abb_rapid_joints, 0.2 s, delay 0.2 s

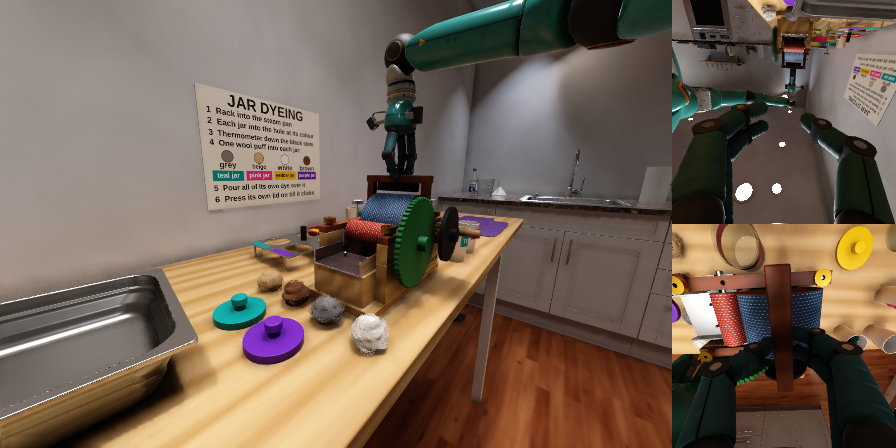R joints 98 92 -84 70 -76 96 -94, 454 -555 1089, 0 -2 -100, 7 -100 2, 15, tips 0 -18 145, 12 14 146, -12 15 147. L joints 31 40 -9 101 -50 69 22, 421 101 1062, -4 -100 5, 100 -4 1, 35, tips 0 27 145, 12 -26 147, -12 -25 146. Torso joints 479. Base. Head -46 12. Camera 173 -67 1088, 68 -70 -20, -72 -70 0
T_ROB_R: MoveAbsJ [98.4,91.9,-83.6,70.2,-76.4,96.3,-94.3], vmax, fine, tool0;
T_ROB_R: g_MoveTo 15.4;
T_ROB_R: Set_thumb [0.0,-18.1,144.7];
T_ROB_R: Set_index [11.5,14.4,146.2];
T_ROB_R: Set_middle [-11.5,14.5,146.7];
T_ROB_L: MoveAbsJ [30.6,40.5,-8.6,101.2,-50.0,68.6,22.2], vmax, fine, tool0;
T_ROB_L: g_MoveTo 35.3;
T_ROB_L: Set_thumb [0.0,26.8,145.3];
T_ROB_L: Set_index [11.5,-26.0,146.9];
T_ROB_L: Set_middle [-11.5,-25.2,146.2];
Set_torso [479.5];
Set_base [0.0,0.0,0.0];
Set_head [-45.9,11.6];

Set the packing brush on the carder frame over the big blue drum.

T_ROB_R: MoveAbsJ [97.9,92.0,-83.6,70.4,-76.3,95.7,-94.3], vmax, fine, tool0;
T_ROB_R: g_MoveTo 15.1;
T_ROB_R: Set_thumb [0.0,-19.2,144.7];
T_ROB_R: Set_index [11.5,15.5,146.1];
T_ROB_R: Set_middle [-11.5,15.6,146.7];
T_ROB_L: g_MoveTo 36.2;
T_ROB_L: Set_thumb [0.0,26.9,145.4];
T_ROB_L: Set_index [11.5,-26.3,146.9];
T_ROB_L: Set_middle [-11.5,-25.6,146.3];
Set_head [-45.8,11.6];
